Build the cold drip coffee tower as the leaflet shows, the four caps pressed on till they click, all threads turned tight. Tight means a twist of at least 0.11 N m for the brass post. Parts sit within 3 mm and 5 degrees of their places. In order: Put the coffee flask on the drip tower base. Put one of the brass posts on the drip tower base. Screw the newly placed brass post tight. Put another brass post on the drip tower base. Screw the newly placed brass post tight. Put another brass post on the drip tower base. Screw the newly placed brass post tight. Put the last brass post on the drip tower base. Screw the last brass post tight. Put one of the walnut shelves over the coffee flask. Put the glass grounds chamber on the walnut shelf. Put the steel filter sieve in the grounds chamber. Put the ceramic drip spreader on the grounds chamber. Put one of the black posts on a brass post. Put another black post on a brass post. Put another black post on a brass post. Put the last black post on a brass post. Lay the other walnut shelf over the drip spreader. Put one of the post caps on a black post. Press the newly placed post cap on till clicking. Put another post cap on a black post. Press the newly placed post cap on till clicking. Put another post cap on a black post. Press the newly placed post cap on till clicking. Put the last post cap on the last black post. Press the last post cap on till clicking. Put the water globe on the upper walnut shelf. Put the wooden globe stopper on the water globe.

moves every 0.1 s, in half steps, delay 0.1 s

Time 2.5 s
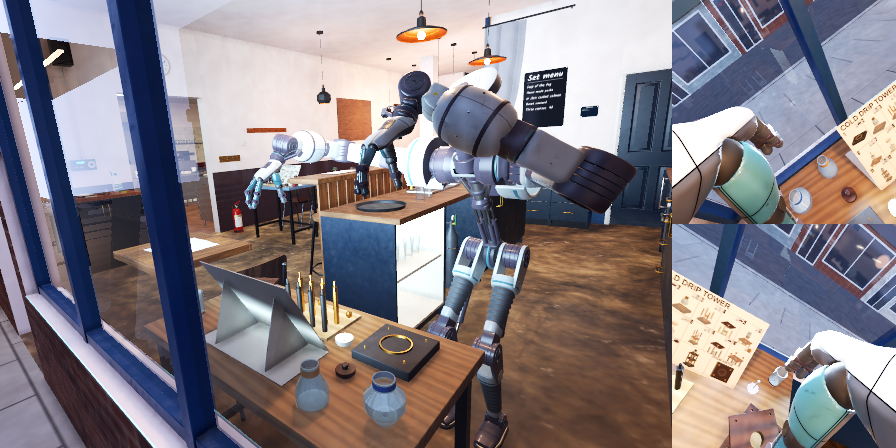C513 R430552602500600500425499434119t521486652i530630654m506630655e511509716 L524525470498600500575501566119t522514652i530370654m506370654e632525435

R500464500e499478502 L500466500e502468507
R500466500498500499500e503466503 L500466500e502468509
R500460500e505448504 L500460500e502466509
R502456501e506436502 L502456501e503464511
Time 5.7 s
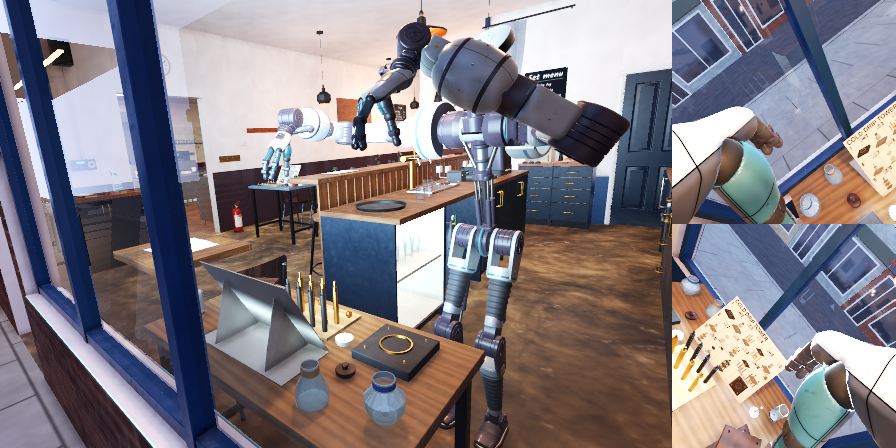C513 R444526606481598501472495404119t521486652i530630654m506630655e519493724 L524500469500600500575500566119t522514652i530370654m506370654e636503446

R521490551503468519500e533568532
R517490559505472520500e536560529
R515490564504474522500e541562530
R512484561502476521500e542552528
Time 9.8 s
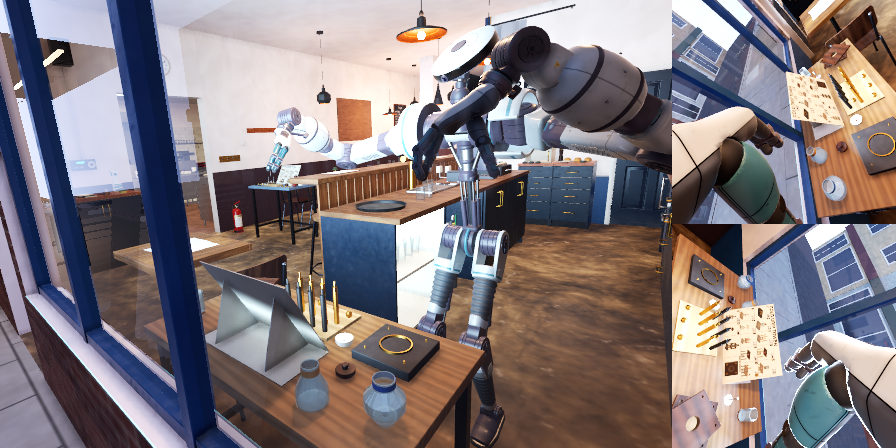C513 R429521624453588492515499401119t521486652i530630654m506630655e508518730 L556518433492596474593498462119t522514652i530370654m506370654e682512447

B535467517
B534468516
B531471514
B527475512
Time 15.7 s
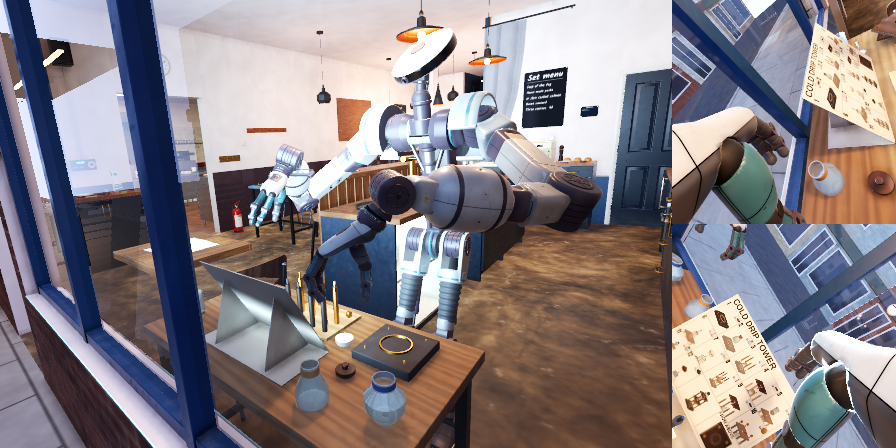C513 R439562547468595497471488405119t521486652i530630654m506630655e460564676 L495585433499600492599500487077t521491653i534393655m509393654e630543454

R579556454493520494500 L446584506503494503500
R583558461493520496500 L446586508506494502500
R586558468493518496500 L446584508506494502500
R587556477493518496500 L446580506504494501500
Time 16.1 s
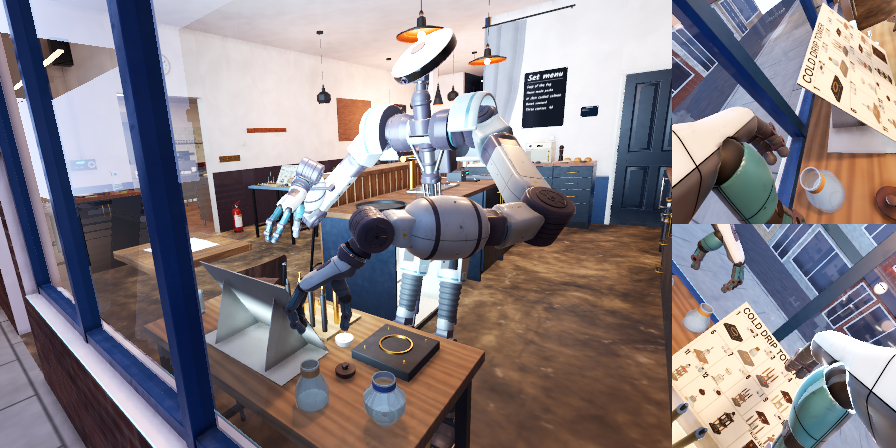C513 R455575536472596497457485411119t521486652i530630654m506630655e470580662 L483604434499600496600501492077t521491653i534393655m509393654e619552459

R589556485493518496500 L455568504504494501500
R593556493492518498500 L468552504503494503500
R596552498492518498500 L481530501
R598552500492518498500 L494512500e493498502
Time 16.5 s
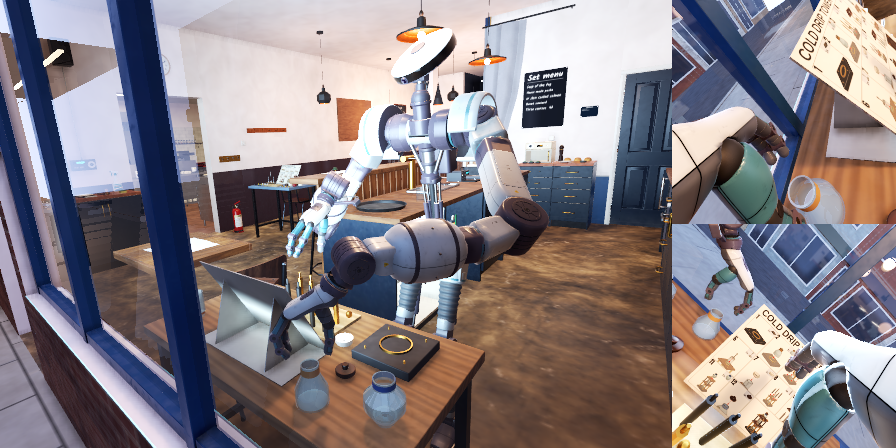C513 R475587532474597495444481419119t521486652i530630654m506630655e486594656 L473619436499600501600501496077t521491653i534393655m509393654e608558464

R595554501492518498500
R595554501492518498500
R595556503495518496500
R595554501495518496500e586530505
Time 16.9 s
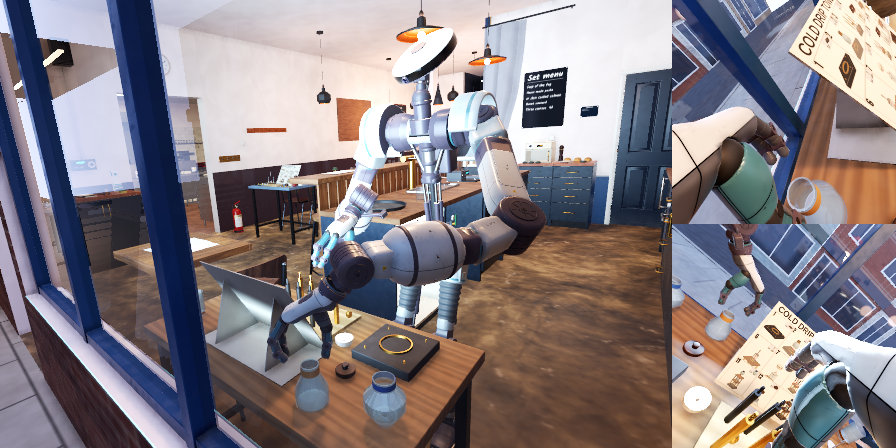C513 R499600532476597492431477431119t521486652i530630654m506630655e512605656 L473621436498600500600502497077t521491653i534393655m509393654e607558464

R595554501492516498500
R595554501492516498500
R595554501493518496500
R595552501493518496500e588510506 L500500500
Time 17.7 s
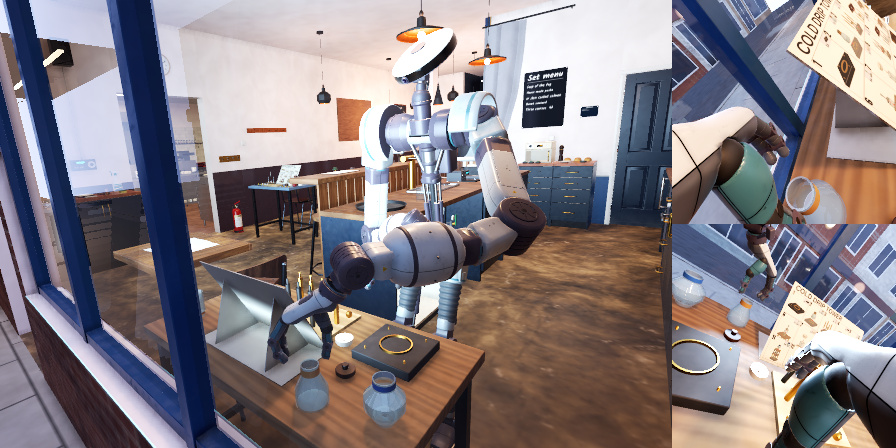C513 R536622533477597488416474452119t521486652i530630654m506630655e544610660 L473620436498600500600502497077t521491653i534393655m509393654e607558464

R508536500
hold
R499504502
hold
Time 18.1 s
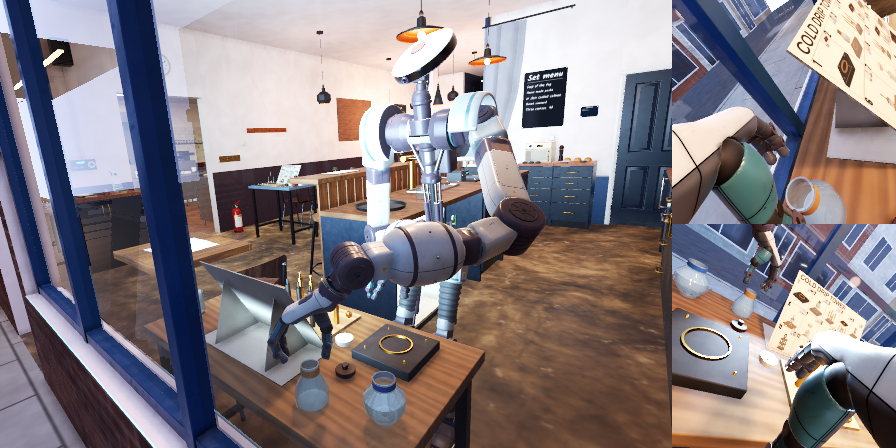C513 R539630533477597488415474455119t521486652i530630654m506630655e547610661 L472620436498600500600502497077t521491653i534393655m509393654e607558464

hold
L507512504
L514524508t500499500i500502500m500502500
L513536506t500496500i500505500m500505500
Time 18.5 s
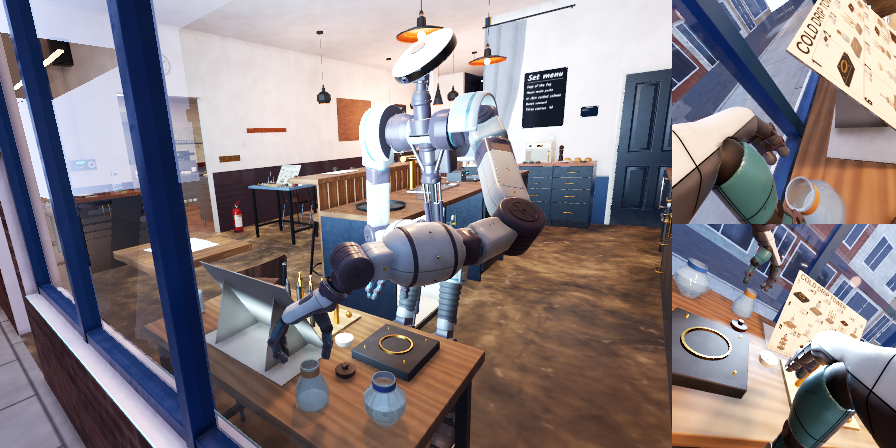C513 R539630533477597488415474455119t521486652i530630654m506630655e547610661 L473621436498600500600502497077t521491653i534393655m509393654e608558464

L504536501
L500536500t500496500i500505500m500505500
L498528499t500496500
L500516500
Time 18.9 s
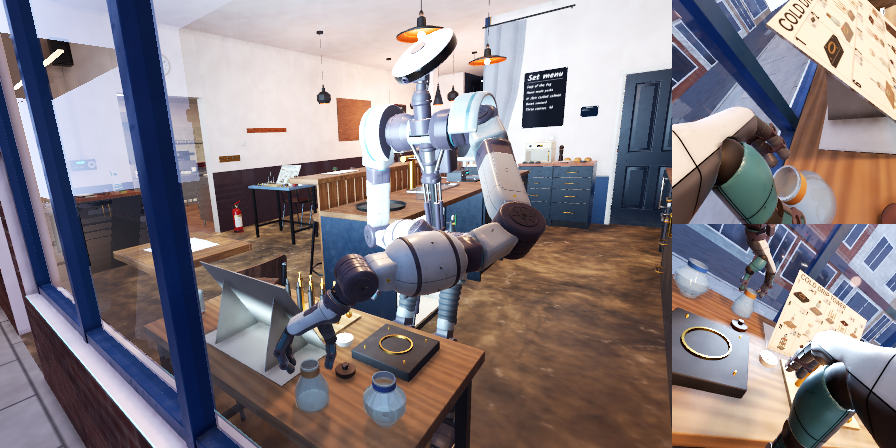C513 R539630533477597488415474455119t521486652i530630654m506630655e547610661 L475629437498600500600502497068t521487653i534399655m509398654e609561466

Lt500497500i500502500m500502500
Lt500500499i500501500m501501500
Lt500499500i500501500
Lt500493499i500504499m500504499
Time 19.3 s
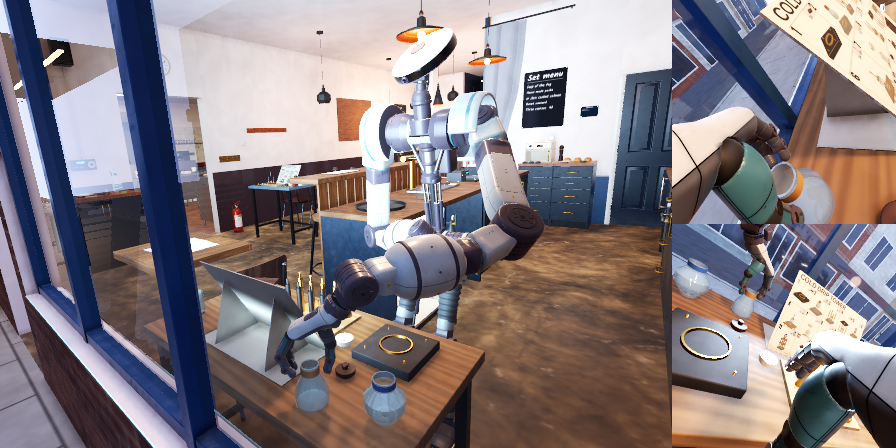C513 R539630533477597488415474455119t521486652i530630654m506630655e547610661 L475631437498600500600502497062t522484653i534401655m509401655e608562467

Lt500497500i500503500m500503500
Lt500495500i500505500m500505500
Lt500497500i500504500m500504500
Lt500496500i500505500m500505500
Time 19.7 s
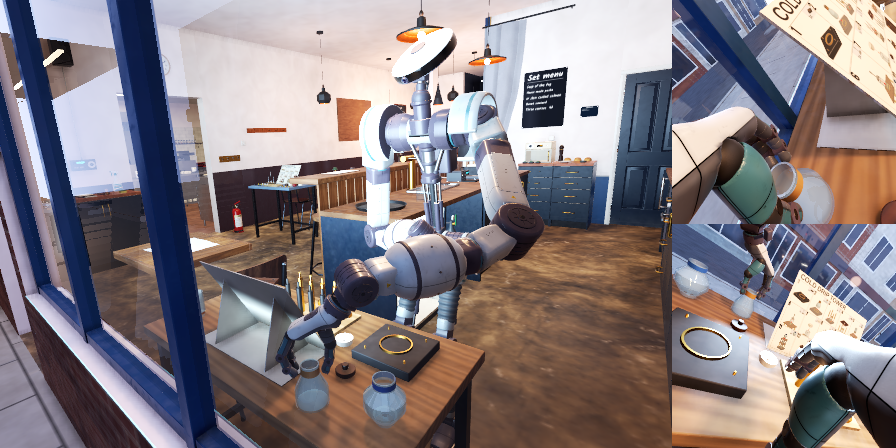C513 R539630533477597488415474455119t521486652i530630654m506630655e547610661 L475631437498600500600502497053t522479653i534406654m509405654e608562467

Lt500497500i500504500m500505500
Lt500497500i500504500m500504500
Lt500497500i500504500m500505500
Lt500496500i500504500m500505500
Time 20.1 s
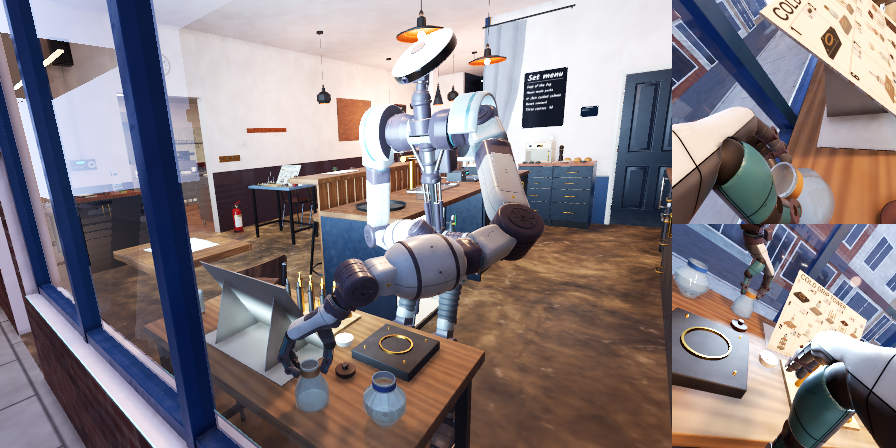C513 R539630533477597488415474455119t521486652i530630654m506630655e547610661 L475631437498600500600502497043t522475653i534411654m509411654e608562467

Li500504500m500505500
Lt499500500i500499500m500501500
Lt500493499i500502500m500503499
Lt501486498i499505499m500506498
Lt501482496i499508498m499508497
L498500499
Lt501483496i499509498m500510497
hold
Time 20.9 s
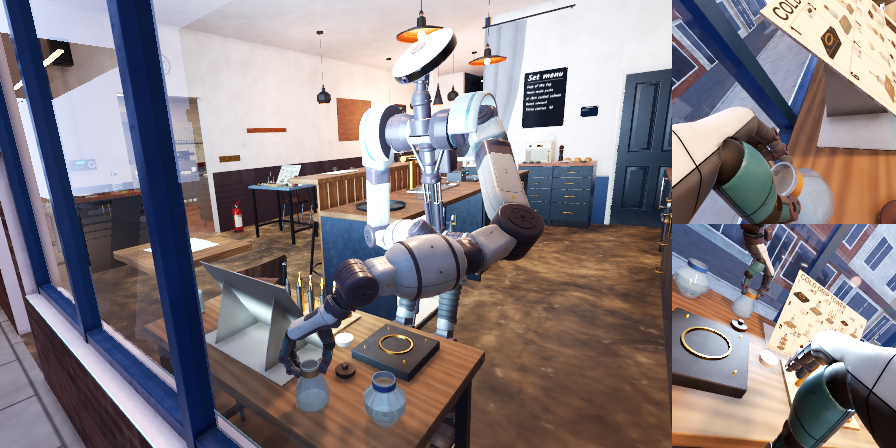C513 R539630533477597488415474455119t521486652i530630654m506630655e547610661 L475631437498600500600502497037t522472653i533414654m509414654e608562467

hold
hold
hold
hold
L502474501
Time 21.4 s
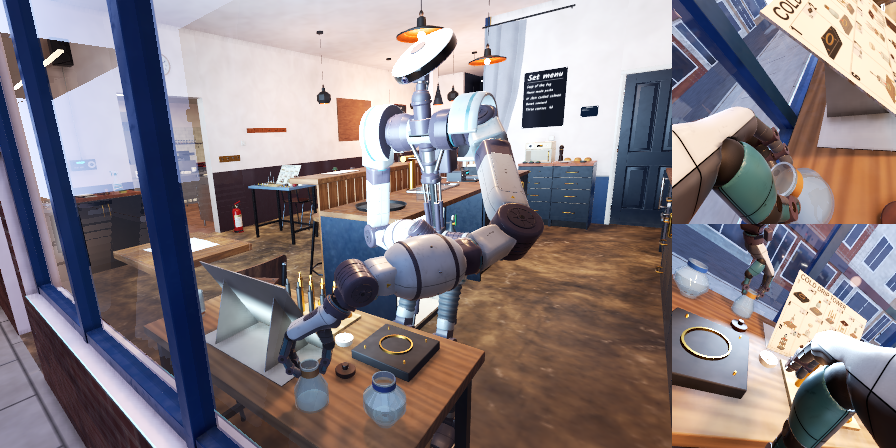C513 R539630533477597488415474455119t521486652i530630654m506630655e547610661 L474631437498600500600502497037t522472653i534414654m509414654e608562467

L507450504
L522432517
L542436535
L558440545501502498500
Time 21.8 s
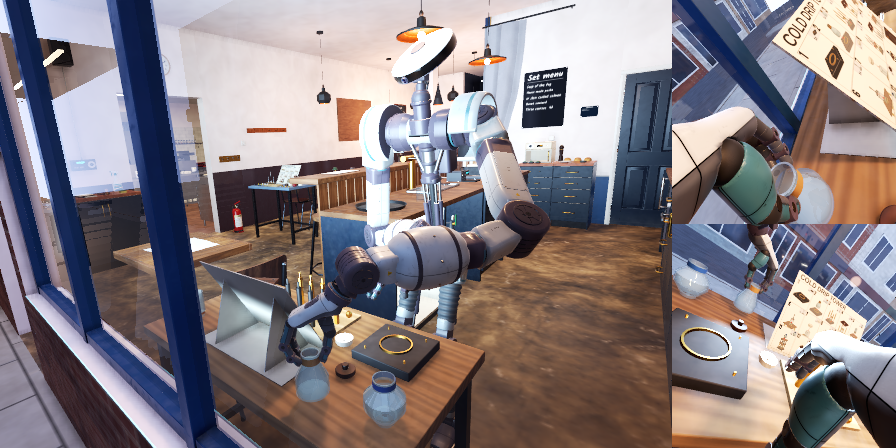C513 R539630533478597488415475455119t521486652i530630654m506630655e547610661 L478620439498600499600502497037t522472653i534414654m509414654e616559464

L567446550e577482484
L570452555e582482488
L572458555502502499500e581484493
L575464558e580484497
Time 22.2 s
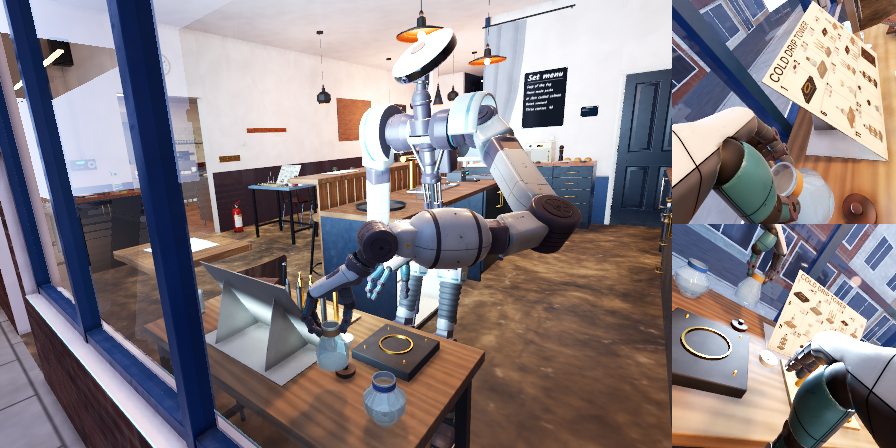C513 R539630533478597488415475455119t521486652i530630654m506630655e547610662 L490610449498600499600502496037t522472653i534414654m509414654e629556461

L577474561502502501500
L578488563502502499500
L580498562502502499500
L578510561502502499500
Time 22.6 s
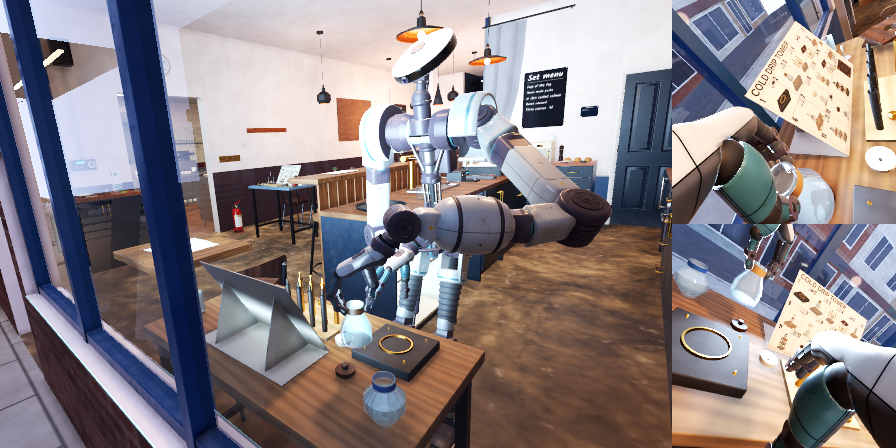C513 R539630533478597488415475455119t521486652i530630654m506630655e547610662 L507604462498600499600502495037t522472653i534414654m509414654e647554462

L577520561502502499500
L575524560502502499500
L570526555
L553526542502502501500
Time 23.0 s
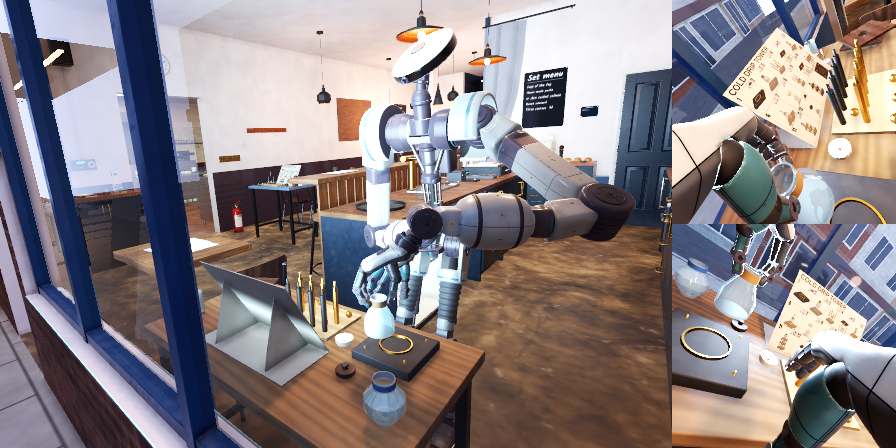C513 R539630533478597488415475455119t521486652i530630654m506630655e547610662 L525608476498600499600502493037t522472653i534414654m509414654e668551467

L532528526
L515528513
L507528506
L501528502
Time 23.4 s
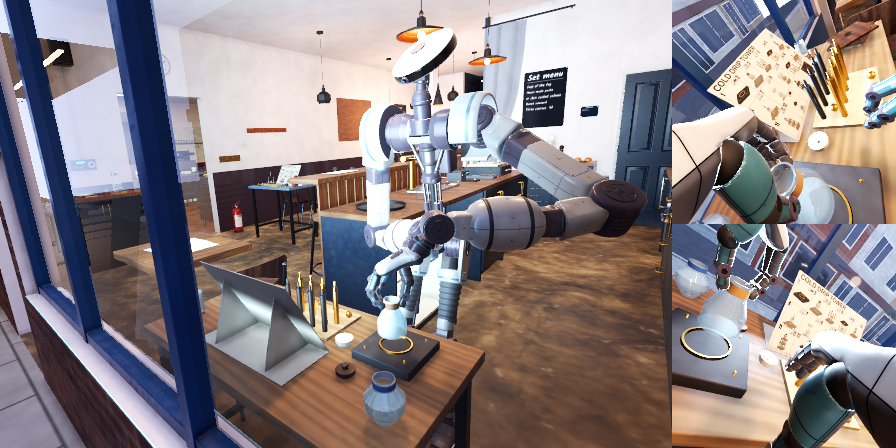C513 R539630533477597488415474455119t521486652i530630654m506630655e547610662 L532614481497600500600502493037t522472653i534414654m509414654e672551469

L502524501
L502514501
hold
hold
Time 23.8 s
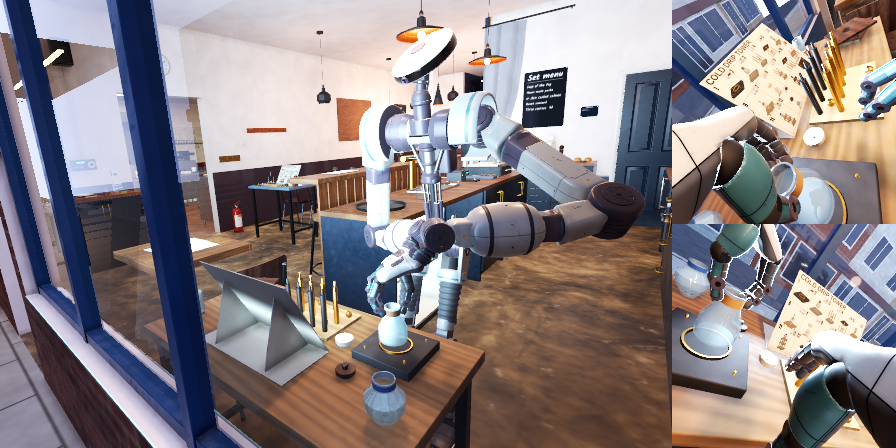C513 R539630533477597488415474455119t521486652i530630654m506630655e547610661 L532619481498600500600502493037t522472653i534414654m509414654e672553470

Lt502482496m499509497
L500500500
L506504502
L510508501
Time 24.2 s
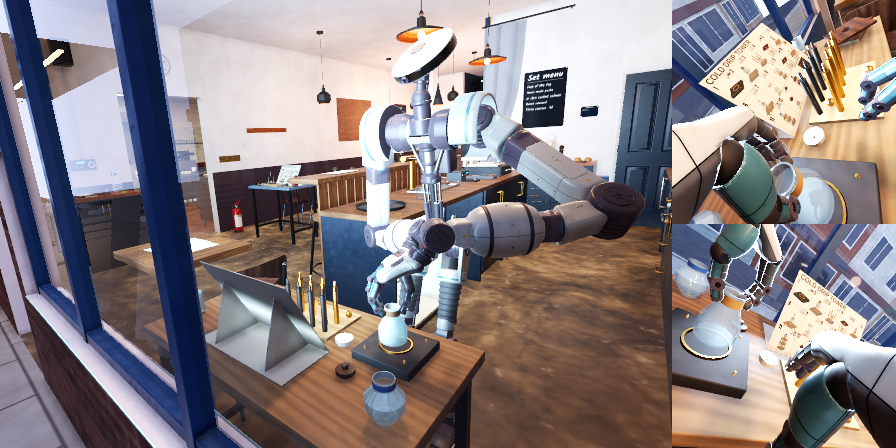C513 R539630533477597488415474455119t521486652i530630654m506630655e547610661 L532619482498600500600502493037t522472653i534414654m509414654e672553470

L510508501
L506508500
L502508501
L500508500
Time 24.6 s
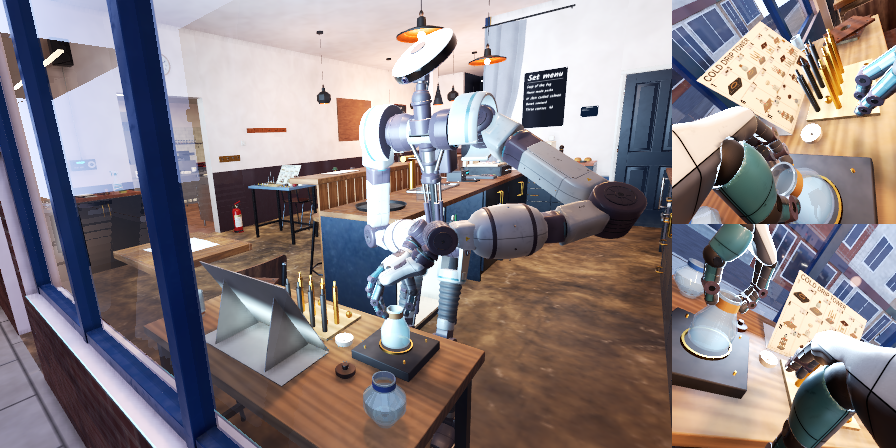C513 R539630533477597488415474455119t521486652i530630654m506630655e547610661 L534621482498600500600502493037t522472653i534414654m509414654e674553470

L500508500
L500508500
L500508500e497496497
L500506500
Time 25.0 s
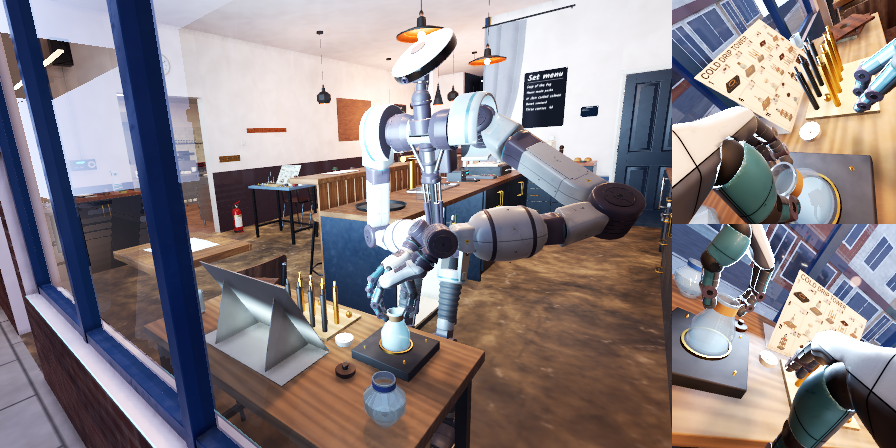C513 R539630533477597488415474455119t521486652i530630654m506630655e547610661 L534623482498600500600502493037t522472653i534414654m509414654e674553471

L500502500
hold
hold
hold
hold
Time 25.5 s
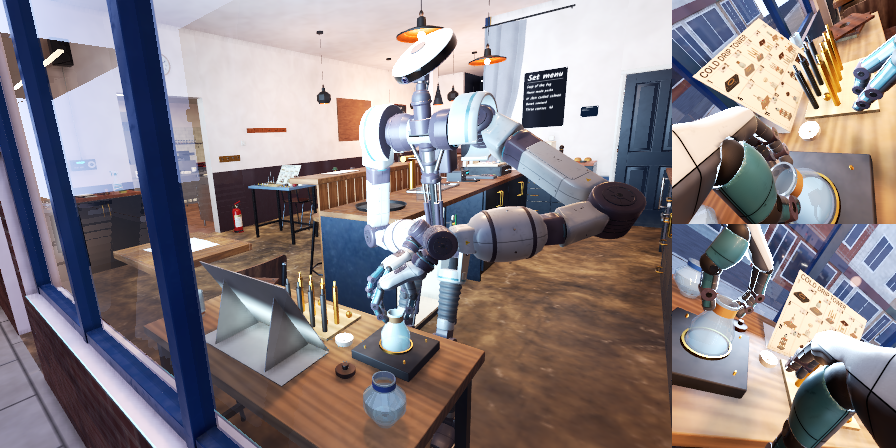C513 R539630533477597488415474455119t521486652i530629654m506630655e547610661 L534624482498600500600502493037t522472653i534414654m509414654e674553470

Ri501500500
Ri502500500m502500500
Ri503500500m503500500
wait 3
Ri501500500
hold
R488494499500492500500t500503501i500494501m500497500 L500500500
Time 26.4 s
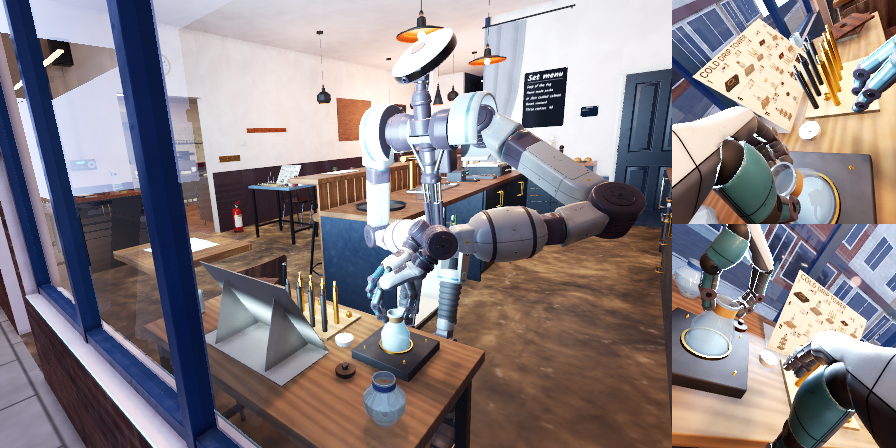C513 R539630533477597488415474455119t521486652i534629654m509630655e547610661 L534624482498600500600502493037t522472653i534414654m509414654e674553470

R466484495502476499500t500506501i500490501m500493500 L499502502
R444476493505462495500t500509501i500489500m500490500 L499504502t501491499i499504500m500505499
R425470492506454493500t500510501i500490500m500489500e366478519 Lt501500500i500501500m500501500
R420464490506448493500t500511500i500490500m500489500e343464519 Lt500501500i500499500m500499500
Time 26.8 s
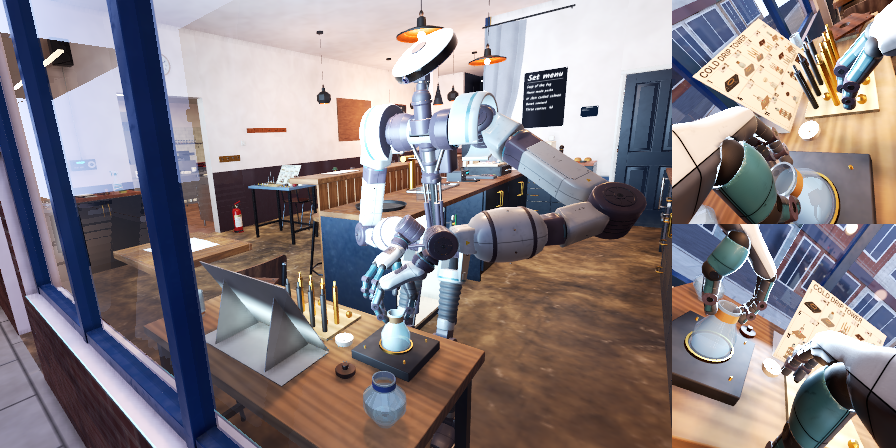C513 R531626532482597487425477437105t522494653i534617655m509622654e535609664 L534624482498600500600502493038t522473653i533414655m509414654e674553471

R420462490508446494500t500511500i500490500m500489500e338450515
R420460488508446494500t500510500i500489500m500489500e337436511 Lt500500499i500498500m500499500
R420462488508448492500t500510500i500489500m500489500e338424509 Lm500498500
R420462490508448492500t500511500i500489500m500490500e343412506 L500488500t500504500i500495500m500494500
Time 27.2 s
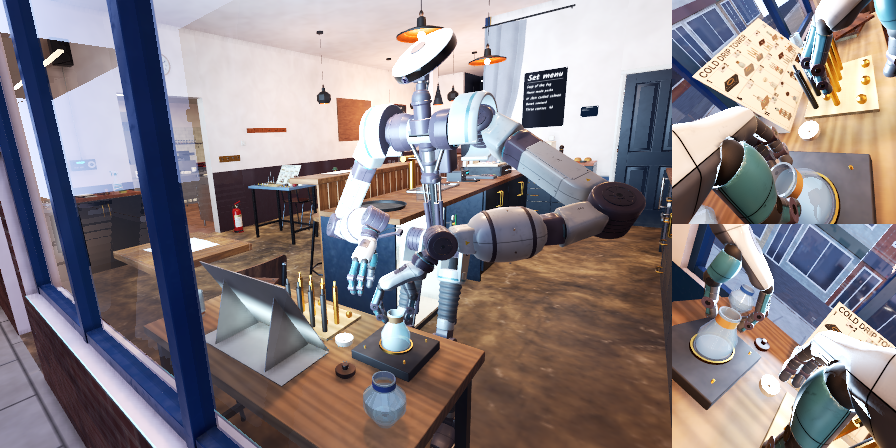C513 R515619530490599488455484412078t522507653i534604655m509607654e502599667 L534624482498600500600502493041t521474653i534412655m509413654e674553471

R420460488508446494500t500510500i500489500m500490500 L500464500t500509501i500491500m500488500
R420460488508446494500t500509500i500489500m500489500 L507444491t500511501i500489500m500487500
R422462489508448494500t500509500i500495500m500489500 L517434478499502502500t500509500i500490500
R432466490508456494500t500509500i500495500m500495500 L533448457501504504500t500504500
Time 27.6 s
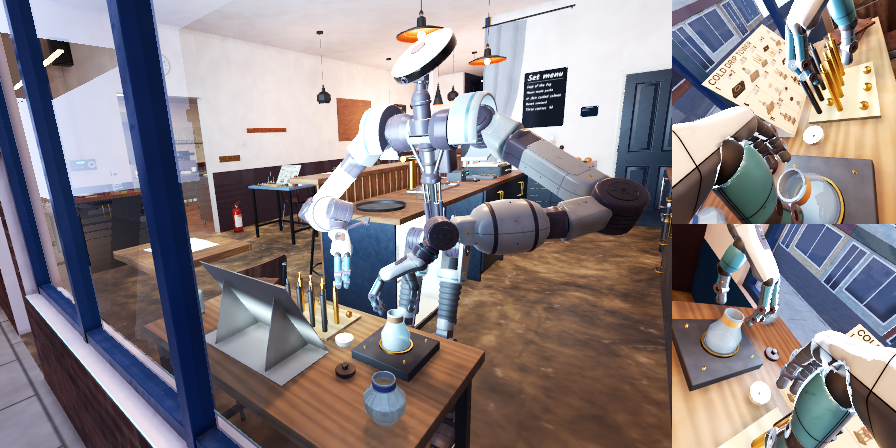C513 R498611528497600492493492401052t522519654i534590655m509594655e470579667 L535615481497600500600503492062t521483653i534402655m509400655e675550469

R450474492505468495500t500509500i500497500m500495500 L547472436502504507500
R470484496503480497500t500503500i500497500m500496500 L556492424504504509500
R486492498t500499500i500499500m501500500 L560502419504506509500
Rt500504499i500497499m500498499 L560504419502506509500
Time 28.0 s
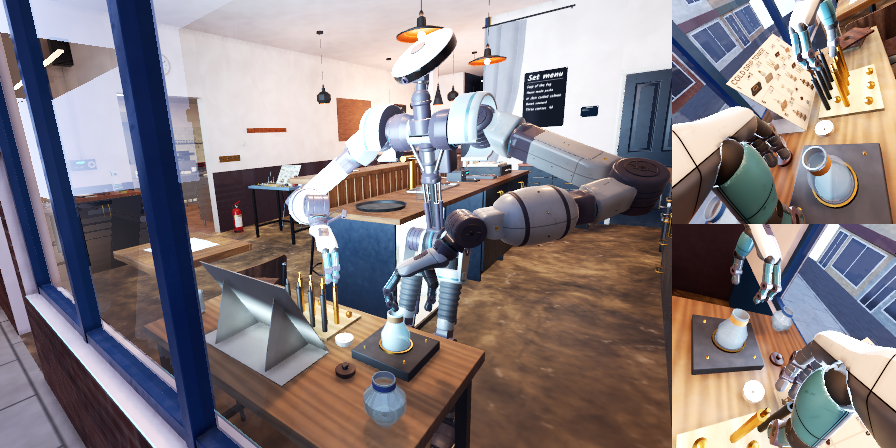C513 R489606527500600495514495401039t522528654i534587655m509587655e457565665 L545610467492600501599508489068t521486653i534398655m509398654e685537468

Rt500502500i500499500m500499500 L558506419501504511500
Rt500503500i500499500 L558506419501504511500
Rt500506499i500498500m500497500 L559508421502506509500
Rt499500500i500501500m500499500 L558506419502506509500
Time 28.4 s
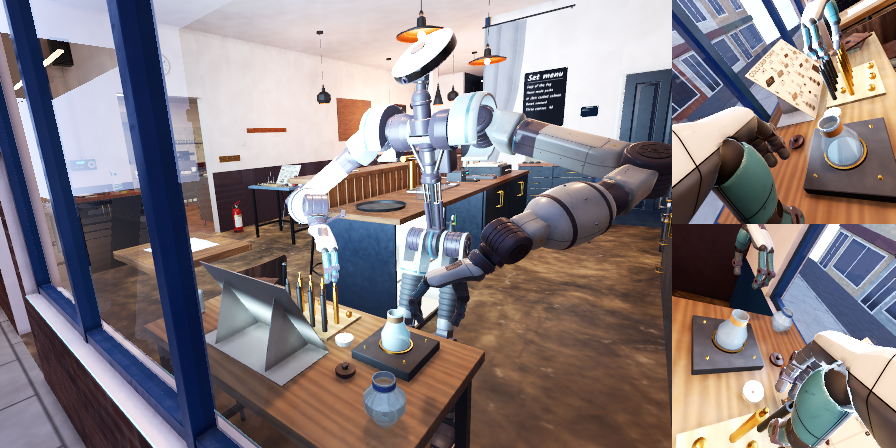C513 R489606527501600495514495401035t522530653i534585654m509586654e456564665 L558611449484599502598516485068t521486653i534398655m509398654e694528470

Rt500499500 L558506419502506509500
Rm500501500 L557506422502504509500
L554506426502504509500
L546504438500504506500e501502502
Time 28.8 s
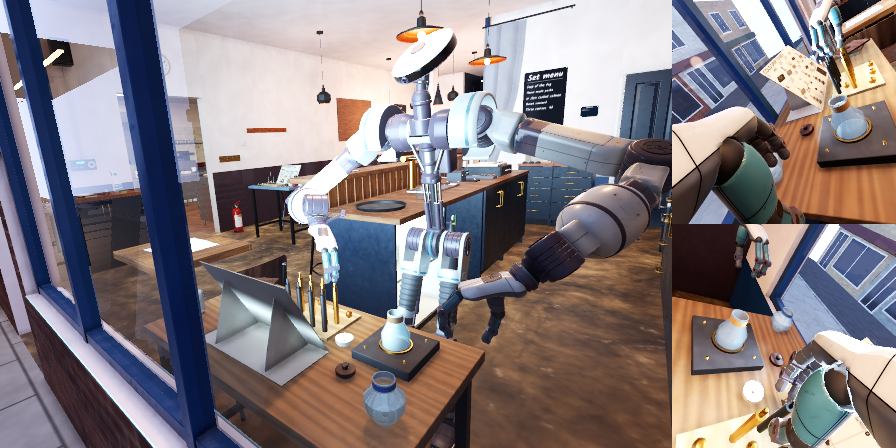C513 R489606527501600495514495401035t521530653i534586654m509586654e456564665 L570612431478597504596523482068t521486653i534398655m509398654e698526473

L533504455501504504500e498502499
L518502472
L507504490500500500500
hold
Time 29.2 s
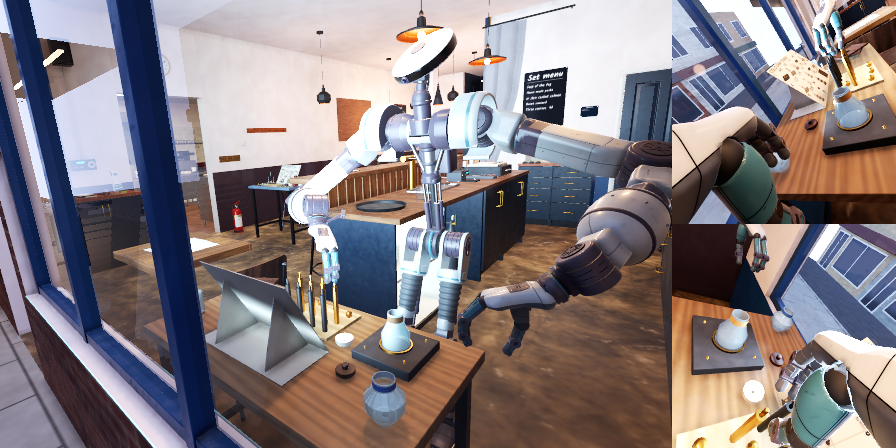C513 R489606527501600495514495401035t522530653i534586654m509586654e456564665 L576613422474596505594526480068t521486653i534398655m509398654e698527473

hold
hold
R512514508
R523528513t500502500i500499500m500499500
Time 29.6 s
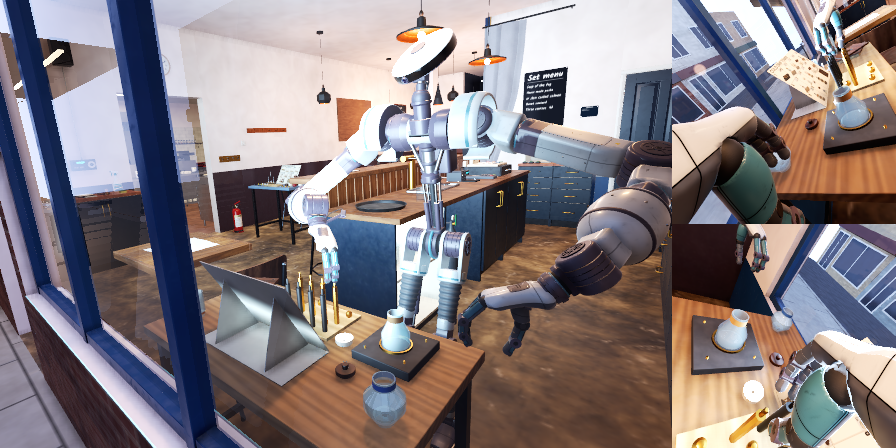C513 R489607527500600495514495401035t522530653i534586654m509586654e456564665 L576613423474597505594526480068t521486653i534398655m509398654e698527473

R518540509t500505500i500495500m500495500
R507546504
R502548501t500502500i500499500m500499500
R500540500t500507498i500498499m500498499
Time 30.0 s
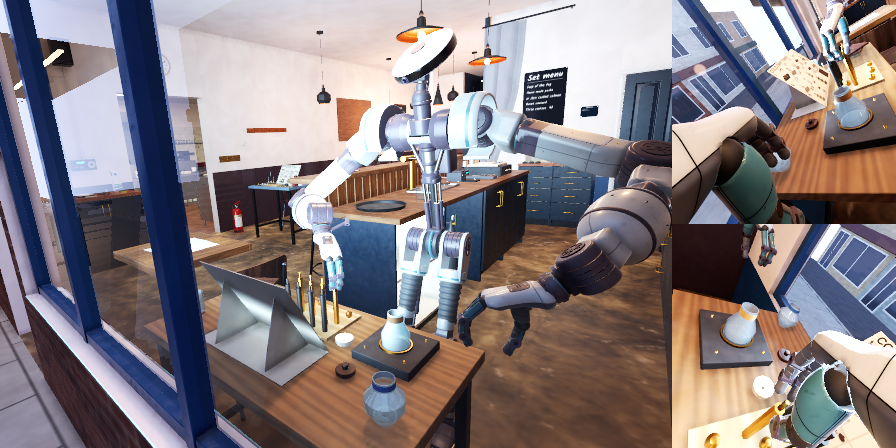C513 R492616528501600495514495401027t522534653i534582655m509582654e459567667 L576613423474597505594526480068t521486653i534398655m509398654e698527473

R500524500t500499500i500499500m500499500
Rt500504499i500497499m500497499
Rt500507499i499496500m500496499
Rt500498501i500500501m500500501
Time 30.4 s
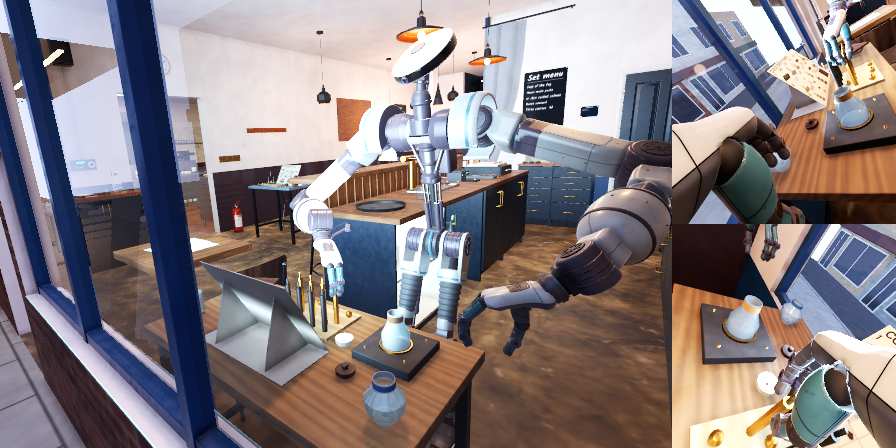C513 R492620528501600495514495401022t522537652i534580654m509580654e461569667 L576613423475597505594526480068t521486653i534398655m509398654e698527473

Rt500499501i500498501m500498501
Rt500500501i501496500m500497501
Rt500503500i500494500m500495500
Rt500504500i500495500m500495500
